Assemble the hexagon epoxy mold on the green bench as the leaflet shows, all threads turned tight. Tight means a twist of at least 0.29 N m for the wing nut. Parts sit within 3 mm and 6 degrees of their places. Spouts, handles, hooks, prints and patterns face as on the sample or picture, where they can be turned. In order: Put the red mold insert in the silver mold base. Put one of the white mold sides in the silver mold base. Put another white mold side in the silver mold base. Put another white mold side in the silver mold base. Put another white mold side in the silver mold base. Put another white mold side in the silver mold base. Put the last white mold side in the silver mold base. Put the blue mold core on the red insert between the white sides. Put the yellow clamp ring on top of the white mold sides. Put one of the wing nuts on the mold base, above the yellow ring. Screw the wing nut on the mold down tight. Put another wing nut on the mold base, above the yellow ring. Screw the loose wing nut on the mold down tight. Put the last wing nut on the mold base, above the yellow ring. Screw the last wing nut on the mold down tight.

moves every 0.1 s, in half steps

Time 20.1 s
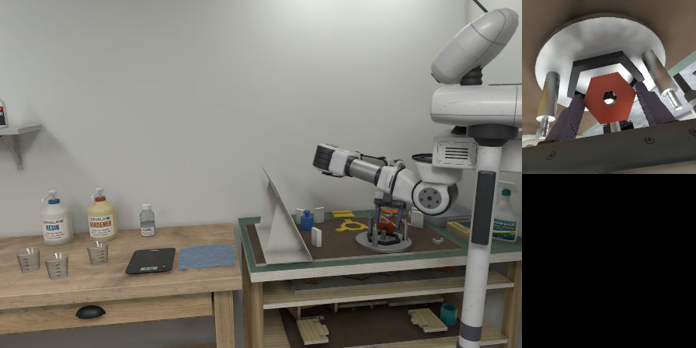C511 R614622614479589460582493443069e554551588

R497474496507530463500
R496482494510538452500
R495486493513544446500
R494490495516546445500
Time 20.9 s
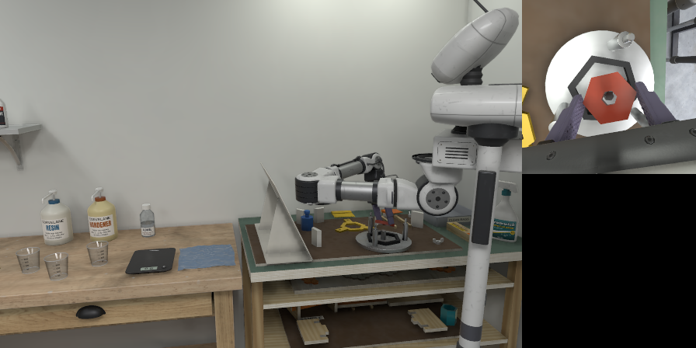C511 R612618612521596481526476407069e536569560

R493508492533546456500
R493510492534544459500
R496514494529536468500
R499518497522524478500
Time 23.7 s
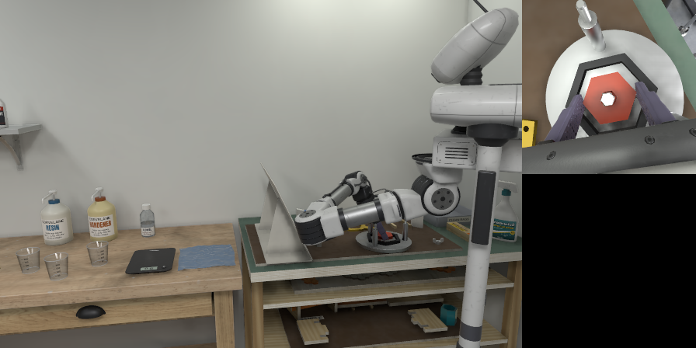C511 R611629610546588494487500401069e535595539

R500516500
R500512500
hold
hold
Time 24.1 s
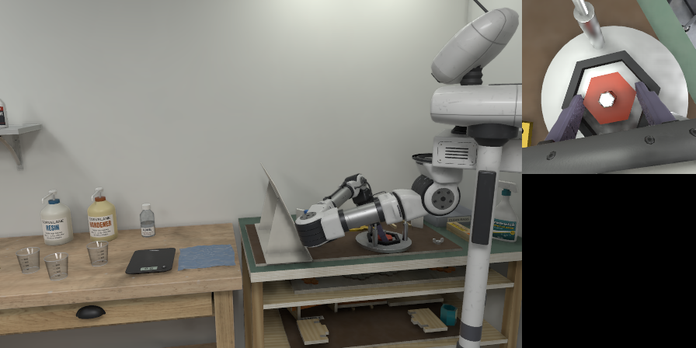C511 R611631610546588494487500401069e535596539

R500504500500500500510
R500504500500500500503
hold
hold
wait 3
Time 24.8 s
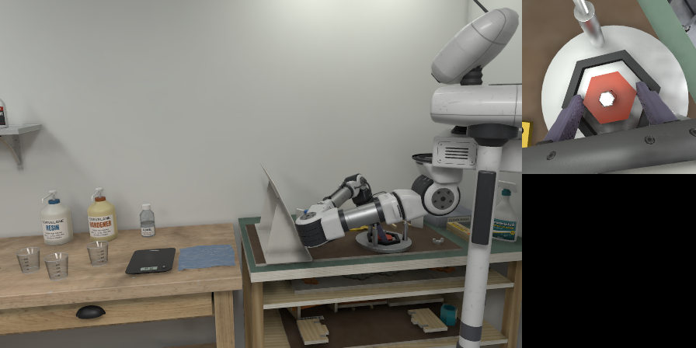C511 R611631610547588495487501401072e535596539

R503504499500502500496
hold
hold
R501502498500500500500
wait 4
R501502498500500500503
R500502500
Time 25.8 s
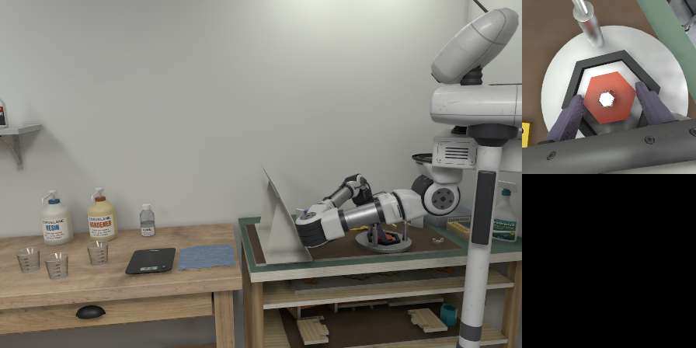C511 R611631610547588494487501401070e536596539

hold
hold
hold
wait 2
R501488498
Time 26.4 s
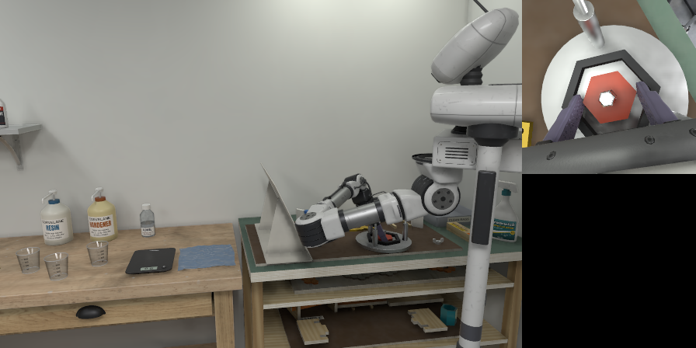C511 R611631610547588494487501401072e536596539

R500472500
R500438500e491464513
R496416504499500502462e488448521
R484402519498496504500e490434533
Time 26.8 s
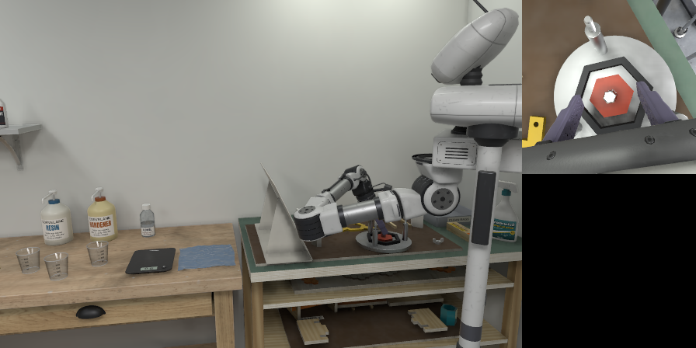C511 R611623610546588494487501401073e534590541

R470408539496490507500
R449436562494484513500
R434466584493480519500
R423492598493478523500e507442555
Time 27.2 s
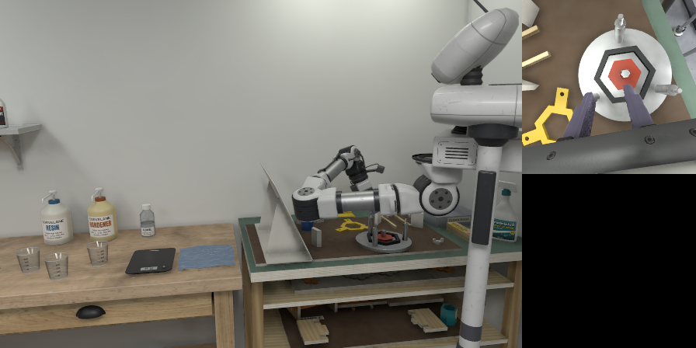C511 R602607621539592495497496400035e533578550

R418504602493476523500e513446560
R416512603495474524500e516452559
R415516601497474525500e520466563
R415520601497474525500e524472563
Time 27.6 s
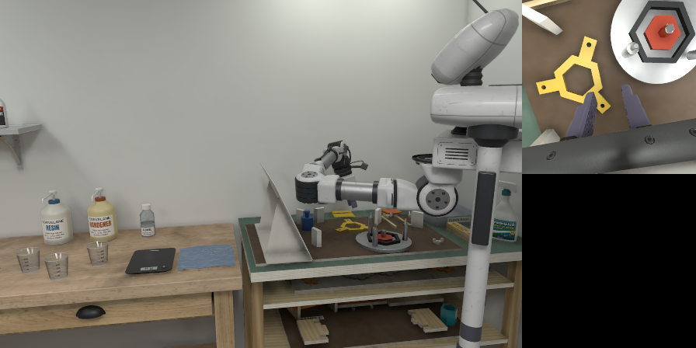C511 R586608642525597496514493401035e537569562

R414522602498474526500e530472566
R416526603499474524500e533476568
R417528600501474525500e538484568
R424526592502476523500e539486562
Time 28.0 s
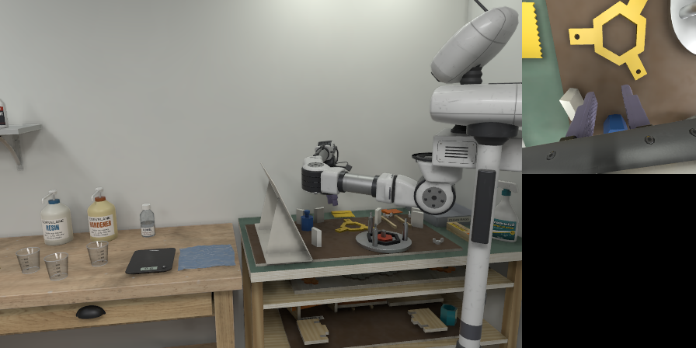C511 R569612662510599498533495406035e543563575

R435532577501480521500e540500560
R453526555502486514500e528502538
R472526531502492510500
R488518512
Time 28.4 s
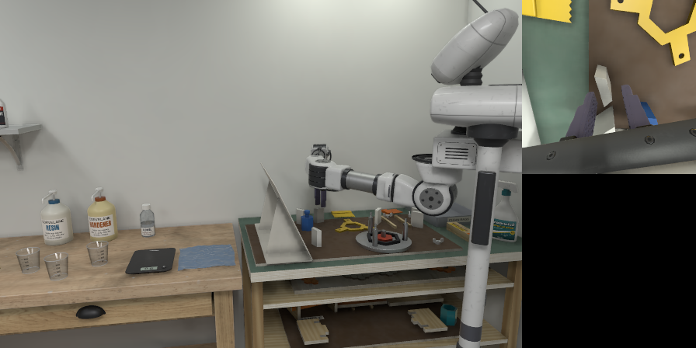C511 R559617674501600499543499410035e549564584

R496508504
R497502501
hold
hold
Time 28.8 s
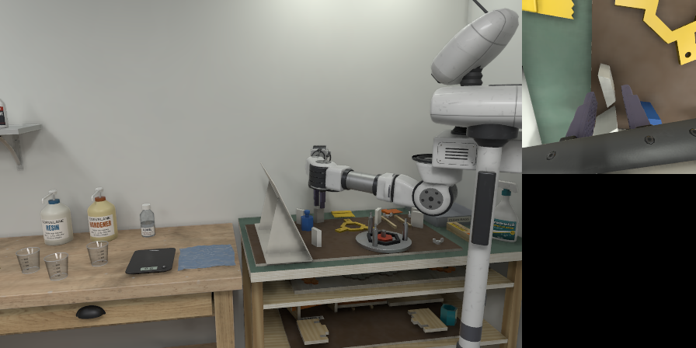C511 R559618674500600500543500410035e549564585

R502512501503498499491
R503524504
R503534504
R501532503
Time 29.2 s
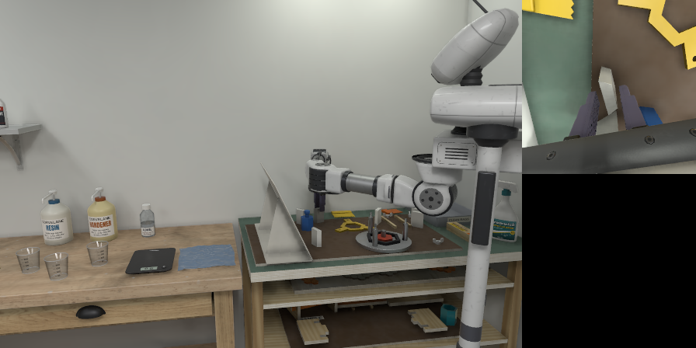C511 R559623675500600501544501410026e549567585

R500522500
hold
hold
R500500500502500501486
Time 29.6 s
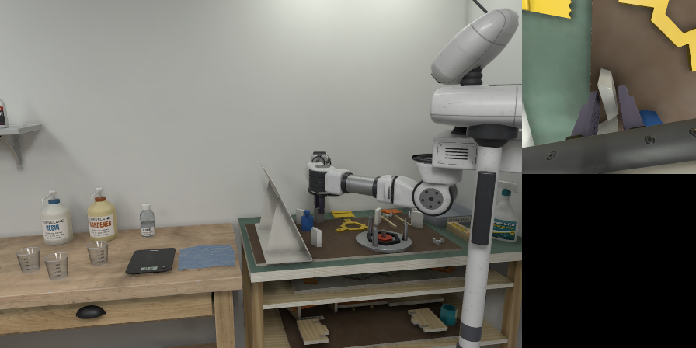C511 R559624675500600501544501410019e549568584

hold
hold
hold
R502500501500500500497
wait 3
R506488492
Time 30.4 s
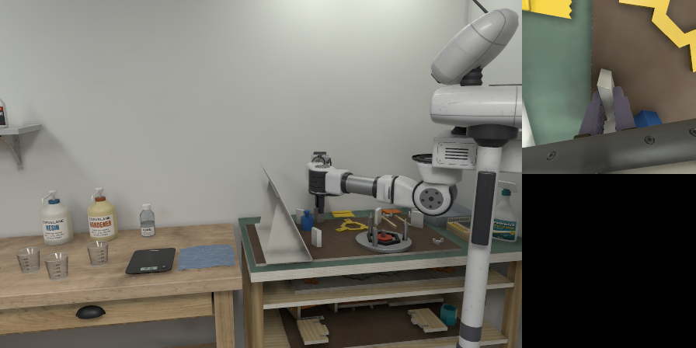C511 R559624675500600502544502410014e549568584

R513476482
R532458462e481474475
R550450440498502499500e474466458
R566442421
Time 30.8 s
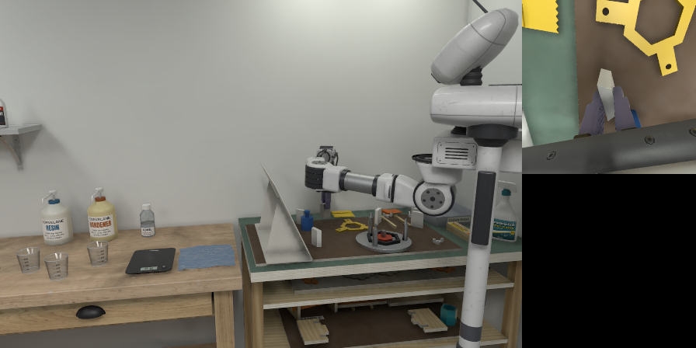C511 R567616666500600501543501410014e545564579

R573442411498502499500
R579438407500504500500
R582440407e477468451
R581444404e483468458
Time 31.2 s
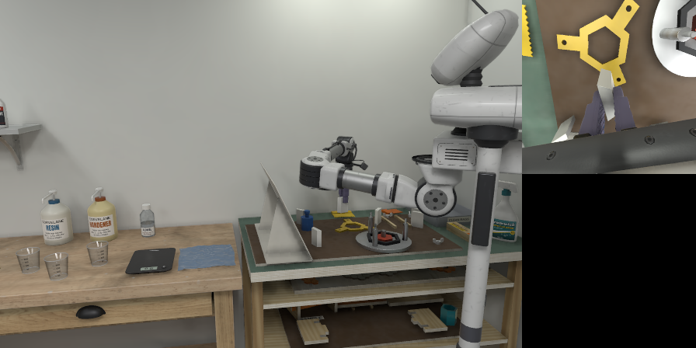C511 R582605647499600502541502409014e540559569

R581450404499502497500e487468463
R584460401499504497500e491478469
R584470401e495478475
R578490409498504499500e495486482
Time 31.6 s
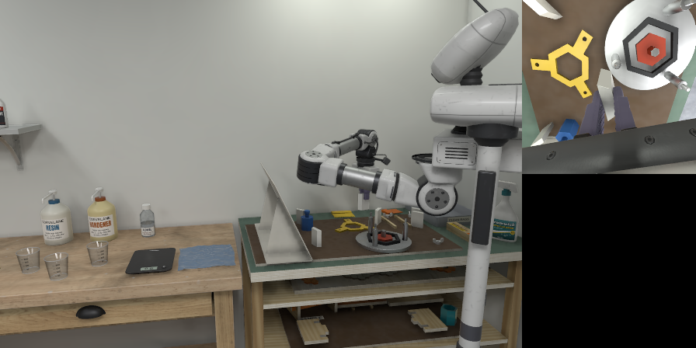C511 R597598630500600502540502408014e538553562

R565510423
R543536450
R521554475
R506566492
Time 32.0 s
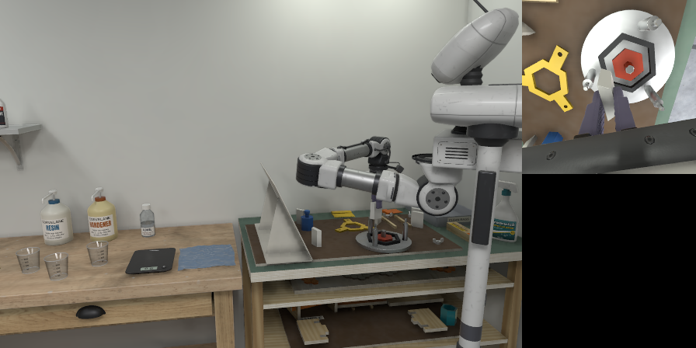C511 R606606619500600501539501408014e537555560

R501566498
R500556500e499524502
R500542500e501516503
R500522500e500506500
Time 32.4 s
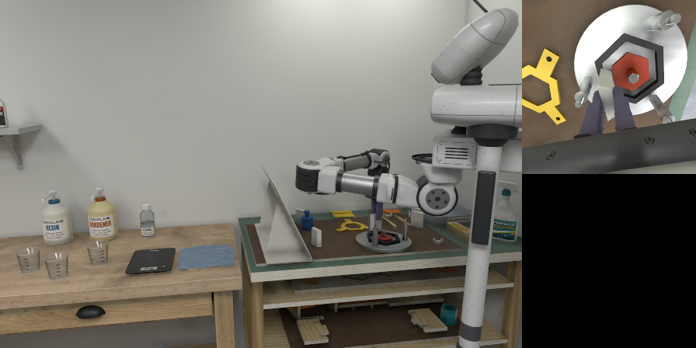C511 R606616619500600501539501408014e536560560

hold
R500500500
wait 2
R500504500
R503510499
R503514499
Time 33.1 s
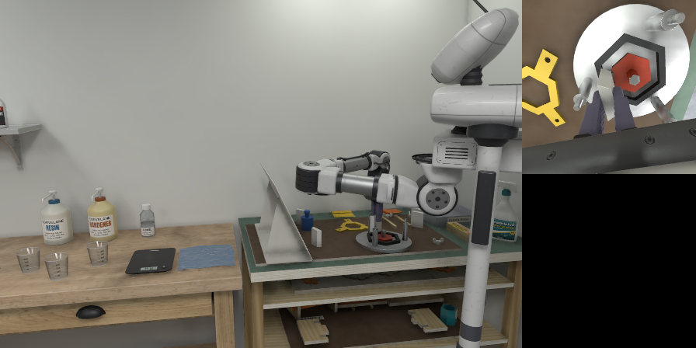C511 R606617619500600501539501408014e536561560

R503512499
R500510500
R500508500
hold
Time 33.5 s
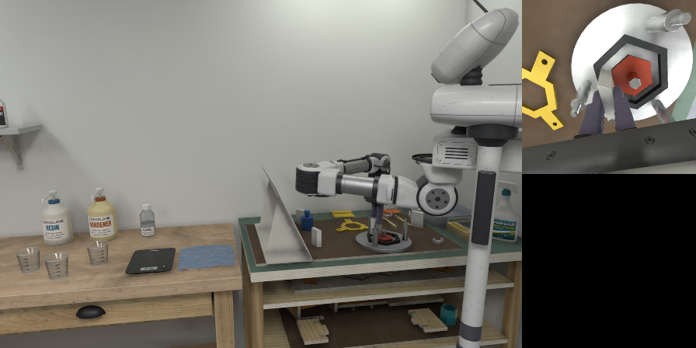C511 R606619619500600501539501408014e536563561

hold
hold
R500506500
R500512500
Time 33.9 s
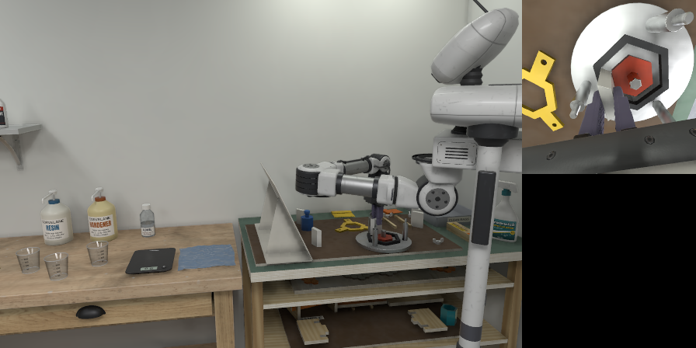C511 R606620619500600501539501408014e536563561

R500514500
R500508500
R500504500
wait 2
R500502500500500500508
hold
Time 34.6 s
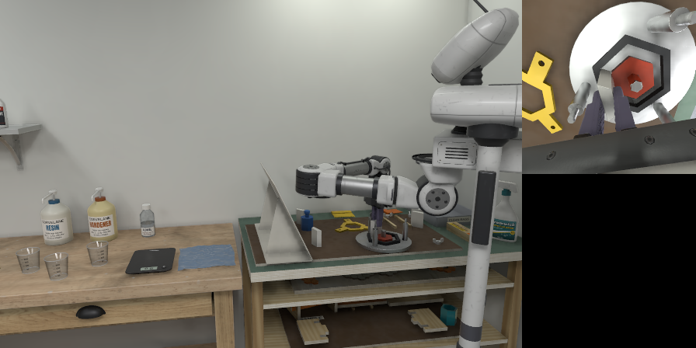C511 R606622619500600501539501408014e536564561

hold
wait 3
R500500500
hold
hold
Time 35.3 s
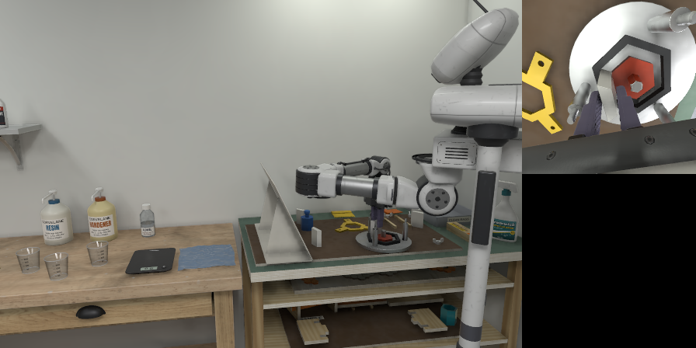C511 R606622619500600501539501408022e536564561

R500484500
R500466500
R501442503
R503430508498498499513e504458504
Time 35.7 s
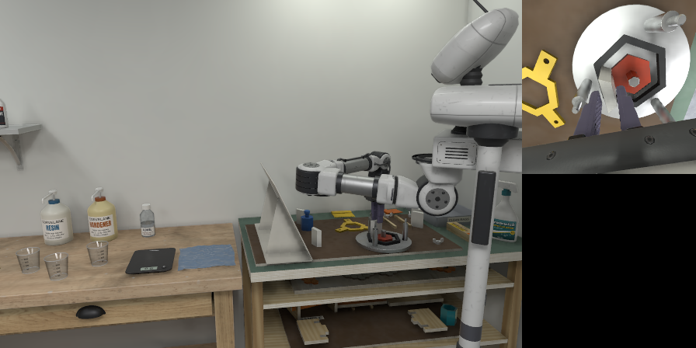C511 R606616619500600501539501408022e536561561

R508438533498488499500
R518460563500476500500
R528488596499464502500
R535506620499456502500e554492598
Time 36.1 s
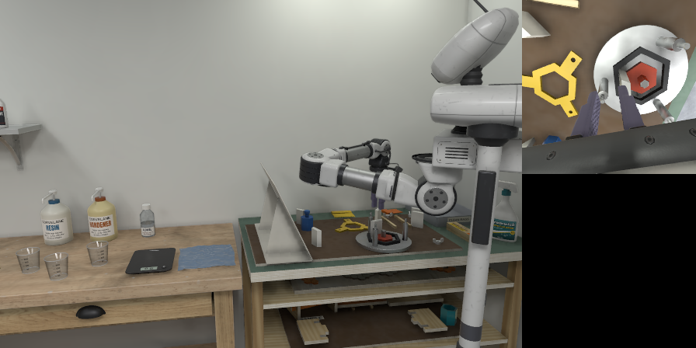C511 R610607630500600501552500414033e541555570

R537520632499452502500e565498603
R537528632500452500500e570502597
R534536621500456500500
R528538605502460501500
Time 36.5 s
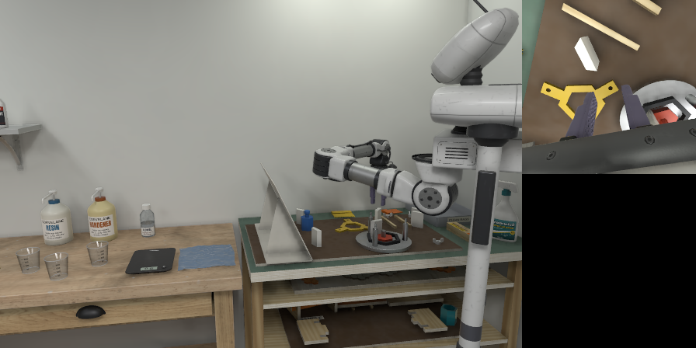C511 R617612656500600499576499435035e555556590

R520536572502472501500
R513532542502484501500
R505520518
hold
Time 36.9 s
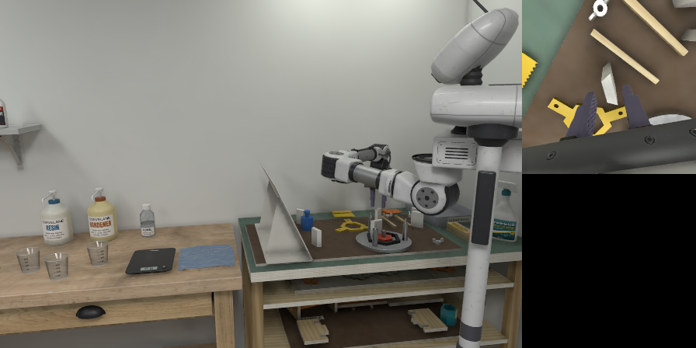C511 R620617666500600500584500446035e562559597

hold
hold
R500514500500500500491
R502528501502500501500e498508499
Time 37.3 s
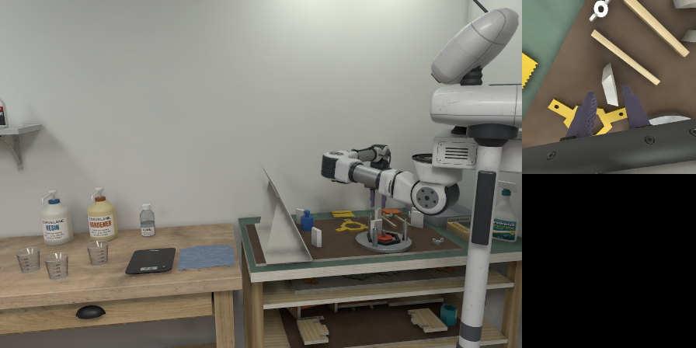C511 R620618666500600500584500446035e562560597

R503538499e498510499
R501536498
R498524499
hold
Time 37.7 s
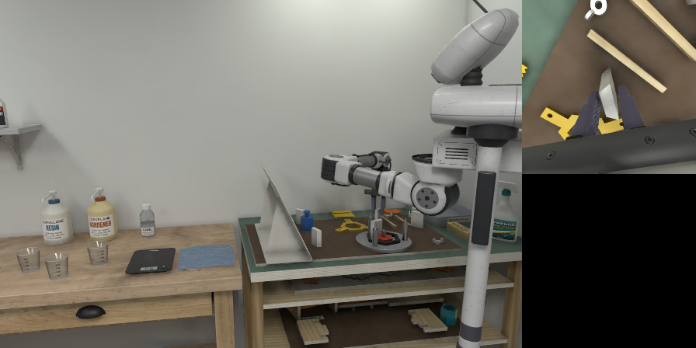C511 R620625666500600501584501446026e561562597

hold
R500500500500500500486
hold
hold
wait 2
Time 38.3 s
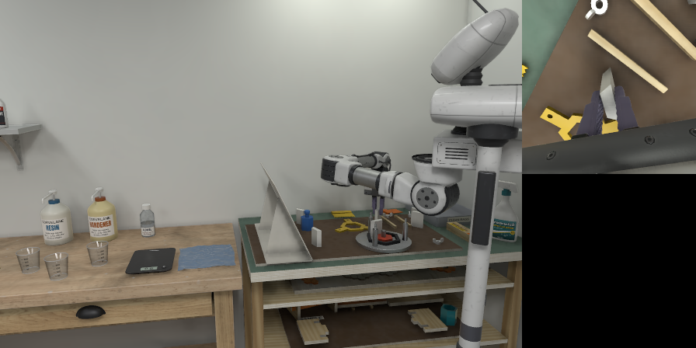C511 R620625666500600501584501446014e561562597

hold
hold
R500498500500500500497
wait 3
R501488494500498500500
R502476483500496500500
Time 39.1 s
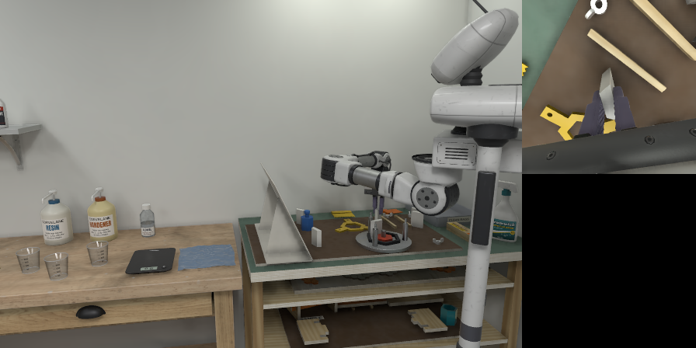C511 R620624665500600501585501447014e561562597

R501458458500490500500
R499446430500484500500
R500438406500480500500e455456447
R499436393500476500500e454452439
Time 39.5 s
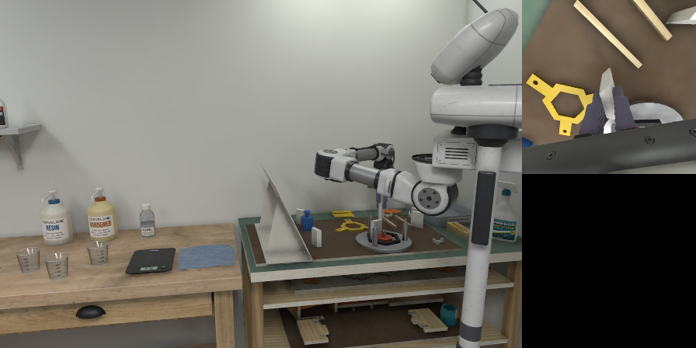C511 R620613651500600501590501456014e555556590

R500436386500474500500e454458435
R500440382498474499500e458462432
R499444379498474499500e461462430
R499450379498474499500e466464430
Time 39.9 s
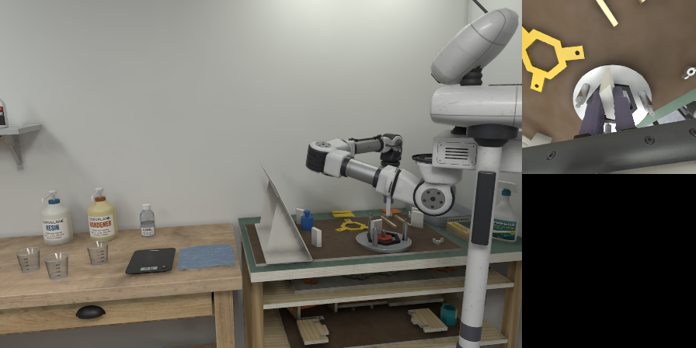C511 R620602627499600502596501473014e547548577

R500462391498476499500e470470434
R500476409498480499500
R501496436498486499500
R501514458498490499500
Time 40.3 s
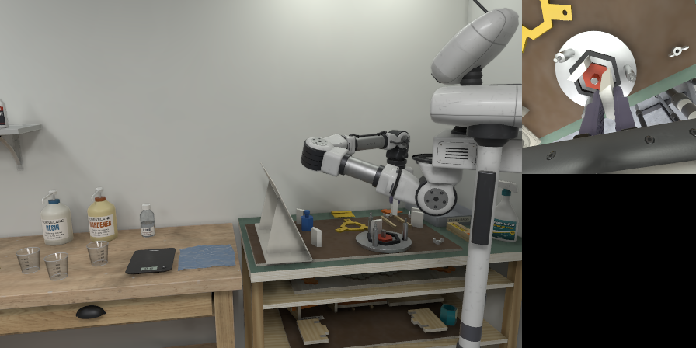C511 R620598612499600501599501484014e542543566

R500538478
R501556489
R500566496
R501564498e496524507
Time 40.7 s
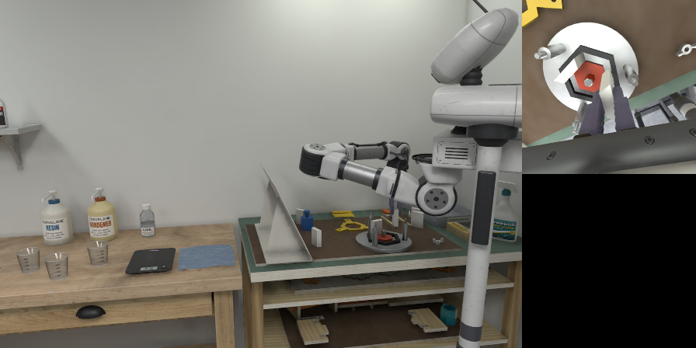C511 R620609609500600500599500487014e540548565

R500554500
R500538500
R500522500
hold
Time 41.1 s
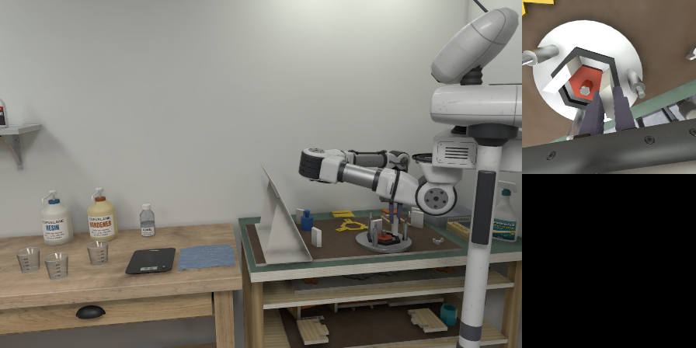C511 R620616609500600500599500487014e540551566

hold
hold
R500504500
R498510499
R498516499
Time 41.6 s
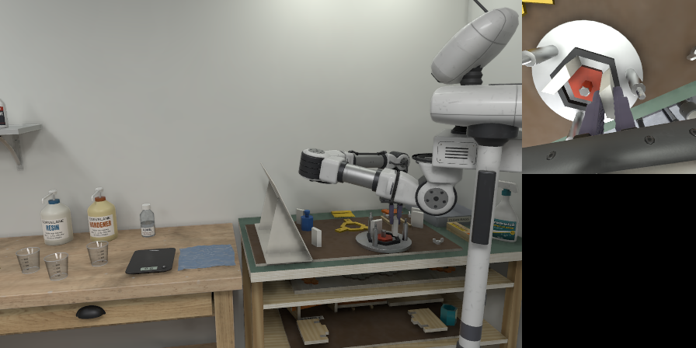C511 R620617609500600501599500487014e540552566

R498516499
R500512500
R500508500
hold
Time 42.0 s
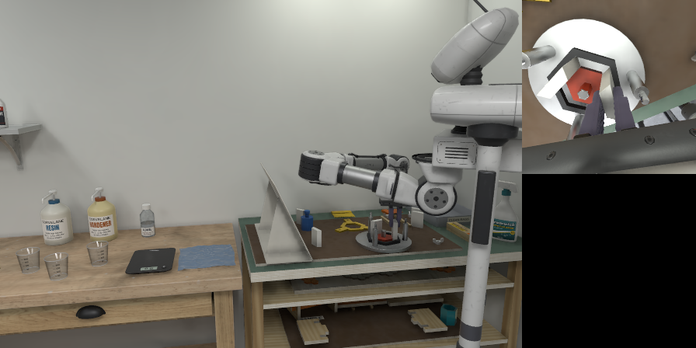C511 R620620609500600501599500487014e540553567

hold
R497502501
hold
R497504501
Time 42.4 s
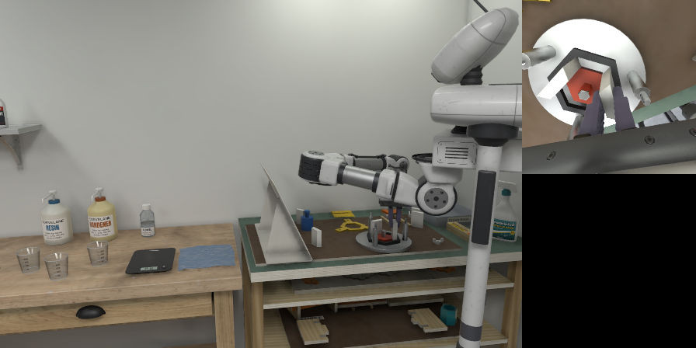C511 R619620609500600501599500487014e540554566

hold
hold
hold
R500504500
R503510499
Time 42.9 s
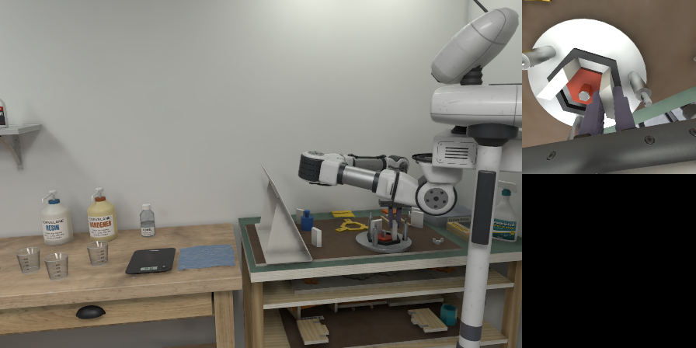C511 R619621609500600501599500487014e540554566

R503512499
R503508499
R500504500
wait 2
R500502500500500500508
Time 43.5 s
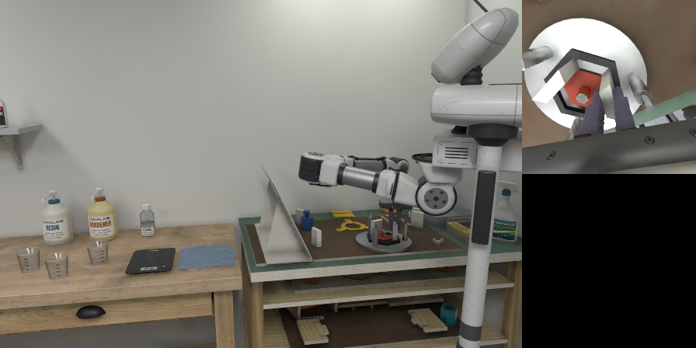C511 R620622609500600501599500487014e540555567

hold
hold
hold
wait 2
R500486500
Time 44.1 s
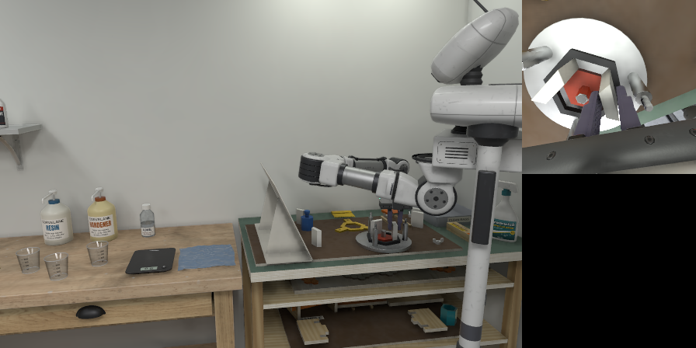C511 R620622609500600501599500487022e540555567

R500468500
R500444500e503464490
R503430504500498500513
R514436520500490500500
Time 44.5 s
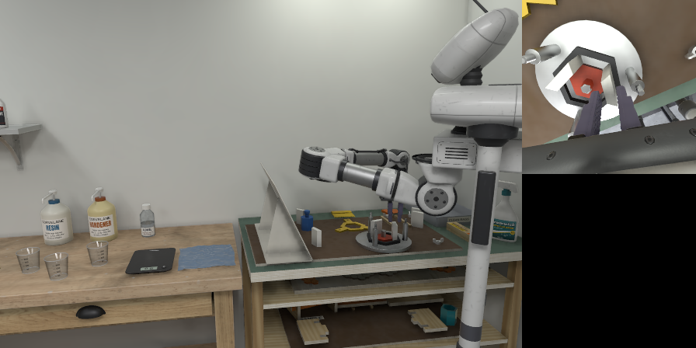C511 R620615609500600501599500487022e540549566

R529458541500480500500
R549484569500468500500
R565502590500458500500e561480593
R575510602500452500500
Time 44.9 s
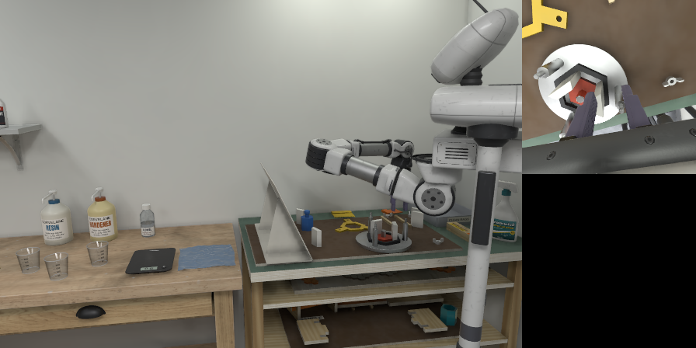C511 R628608621500600501600500507035e549545578

R576516604500450500500
R577518607500450500500e585502591
R576520609500450500500e590506584
R577520607502448501500e595510578
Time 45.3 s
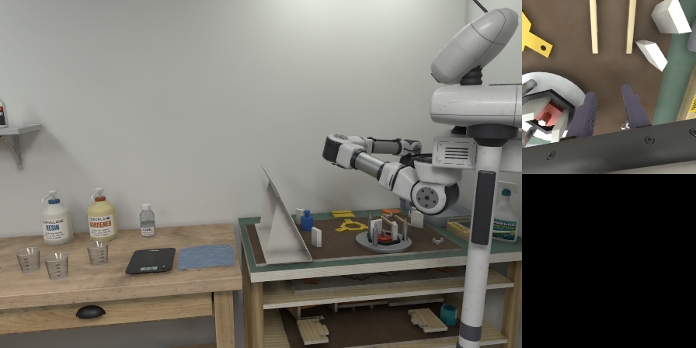C511 R642610639500600500593500536035e566545597

R576522604502450501500e593514568
R568522596502454501500
R558524582502460501500
R539526557502472501500
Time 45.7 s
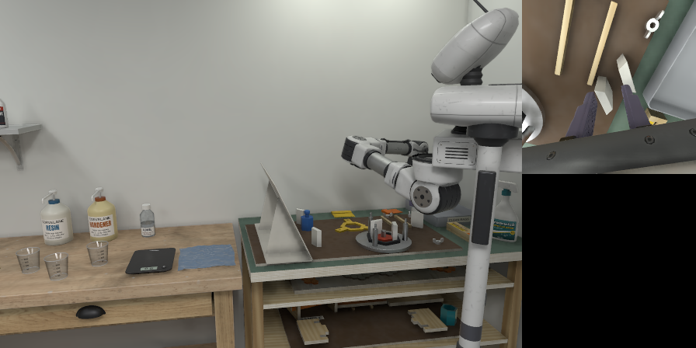C511 R658614661500600499574501567035e584548610

R522524533503484499500
R508516515
hold
hold
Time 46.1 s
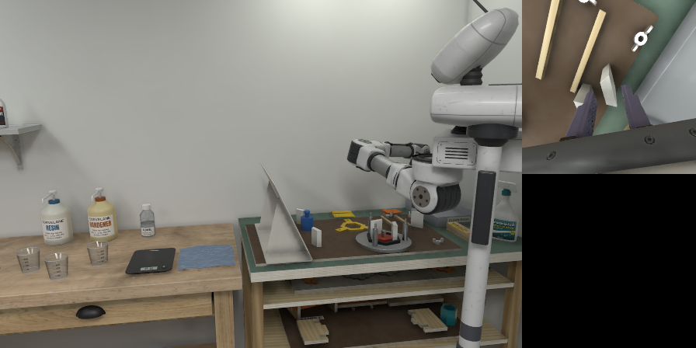C511 R661618665500600500569500572035e588551612

R498500499500500500500
hold
R500506500500500500491
R501520498
R501532498501498498500e497510501
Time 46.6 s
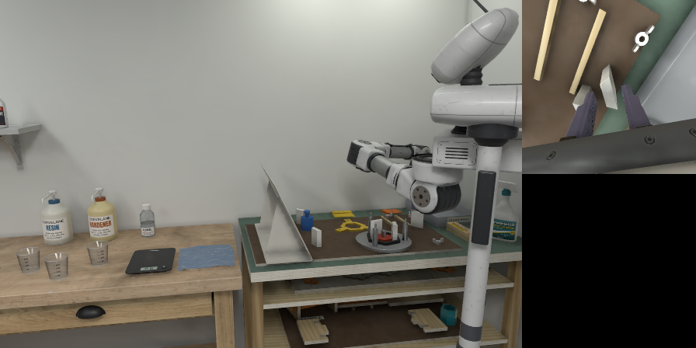C511 R661619665500600500569500572035e588552612

R499536497
R498528499
R500516500
hold
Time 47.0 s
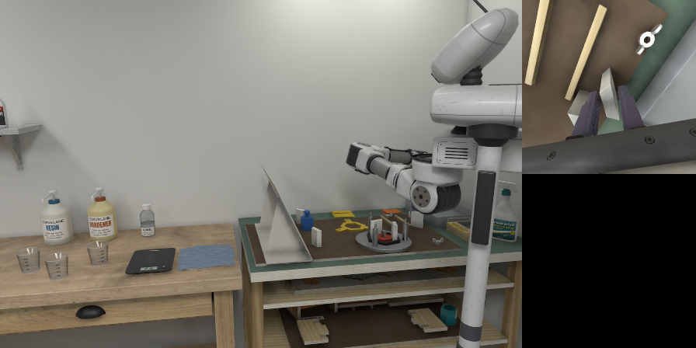C511 R661625665501600501569499573026e587554612

hold
R500498500500500500486
hold
R500500500
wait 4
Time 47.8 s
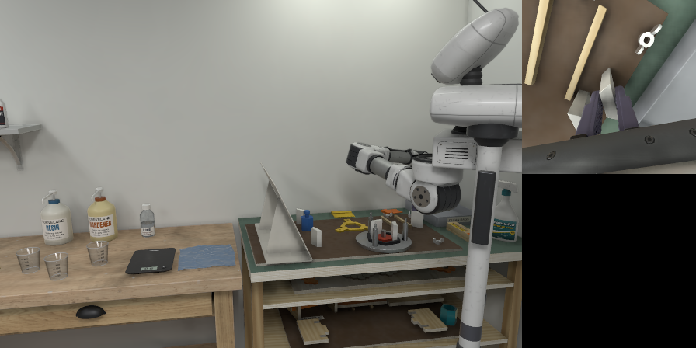C511 R661625665501600501569499573014e587554612

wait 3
R500500500500500500497
hold
hold
R500486500
R499468497
R493438492
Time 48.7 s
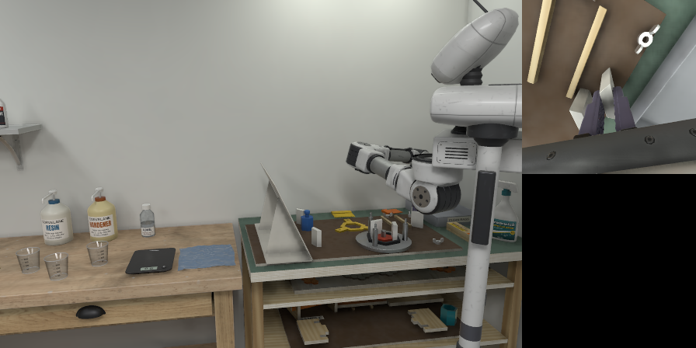C511 R660622665501600501569499573014e587553612

R482418482e480452481
R461412461500498500500e457442465
R441424439500496500500e434444449
R424450420500494500500
